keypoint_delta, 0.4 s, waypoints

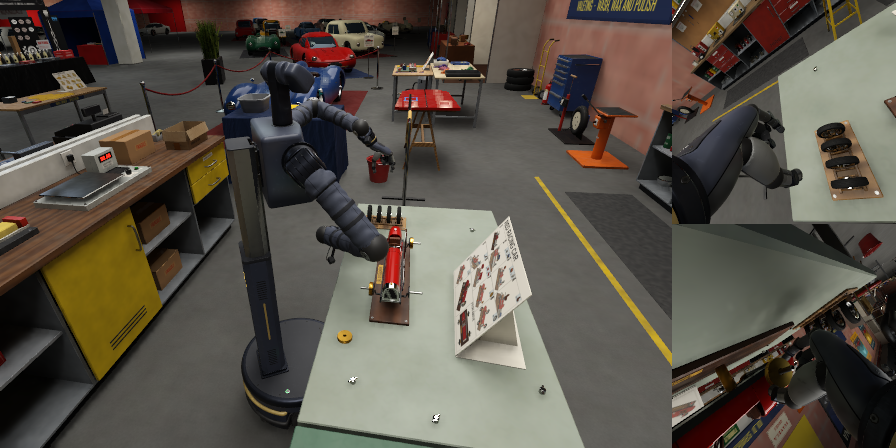R 144 819 1303, 99 -2 -17, 15 50 85, 27, tips 16 18 125, 15 76 126, 6 45 63, -10 43 56, -22 42 51. L 201 635 1612, 0 100 0, -100 0 -7, 42, tips 15 -7 124, 15 -86 126, 6 -43 74, -10 -40 66, -21 -39 59. Base. Camera 892, -1 49 87, 100 3 0

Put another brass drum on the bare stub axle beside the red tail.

R500500500499495493502504508t500493500i500505500m500498506r500498504l500498504 L500500500505500500496500500t500500500i500500500m500500499r500500500l500500500 B500500500
